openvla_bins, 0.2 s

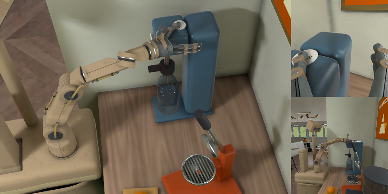R 137 -200 1434, 86 -37 34, 51 68 -53, 106, tips 0 -62 123, 10 62 123, -10 61 123. Camera 1540, -5 -59 -81

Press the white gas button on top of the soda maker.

128 129 129 128 128 128 255 128 128 128 128 128 128 128 128 128
